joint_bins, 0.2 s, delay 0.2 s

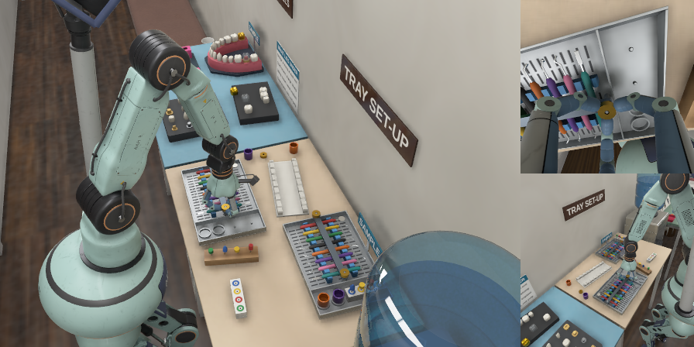R joints -29 17 139 -11 18 166, 259 157 37, -1 1 -100, -60 -80 0, 21, tips 0 -19 132, 16 9 132, -16 9 133. Torso joints 272. Base. Camera 212 -934 1168, 10 73 -67, 99 -16 -2

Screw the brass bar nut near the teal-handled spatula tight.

128 128 128 127 128 53 62 128 128 129 130 129 128 127 129 128 128 128 128 128
